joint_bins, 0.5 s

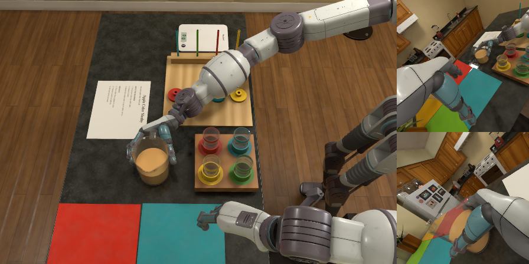R joints 78 -4 -92 39 11 14 147, 876 358 76, -9 98 -20, 100 9 1, 114, tips 22 -14 152, 30 118 155, 6 121 154. L joints -5 100 19 89 110 -62 -18, 598 639 296, -1 -1 -100, -95 32 0, 119, tips 21 14 152, 30 -130 154, 6 -130 154. Torso joints 566. Base. Camera 660 901 1125, 6 -54 -84, -99 -12 1

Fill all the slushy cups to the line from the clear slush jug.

128 128 128 128 128 128 128 191 128 158 133 128 112 129 128 120 128 128 128 128 128 128 128 128 255 128 128 128 128 128 128 128 128 128 128 128 128 128
